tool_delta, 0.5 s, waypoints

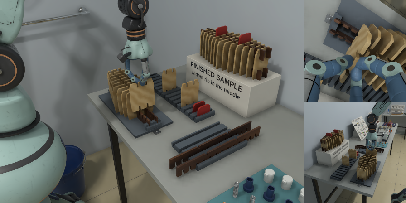R -61 414 831, 2 100 -2, -51 3 86, 1, tips 0 -11 146, 5 5 144, -5 5 145. Base. Camera 579, -3 52 86, 100 5 0

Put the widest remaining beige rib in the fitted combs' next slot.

R500501524498500500514t500521487i479486483m521485482 B500500500
